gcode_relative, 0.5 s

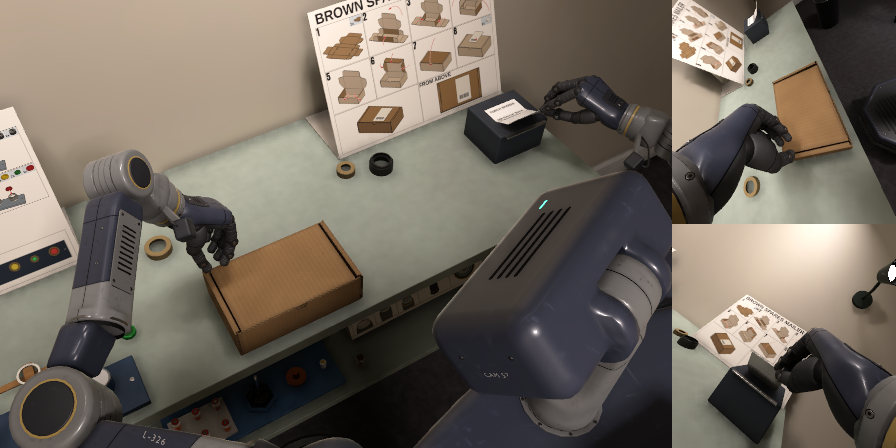R 572 -550 929, 74 34 -58, 52 24 82, 0, tips 14 41 124, 21 50 125, 4 50 124, -13 47 122, -28 49 109. L 555 149 932, -12 11 -99, -22 96 14, 12, tips 15 -33 125, 21 -61 125, 4 -60 125, -13 -61 121, -27 -63 110. Base. Camera -99 283 1758, 57 -31 -76, -50 -87 -2

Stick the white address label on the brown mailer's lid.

T1 G91 G1 X10.9 Y35.7 Z56.2 A1.0 B2.8 C-1.6 S0.0
T1 M100 (middle) -0.1 0.9 0.8
T2 G91 G1 X0.0 Y0.0 Z0.0 A0.0 B0.0 C0.0 S12.7
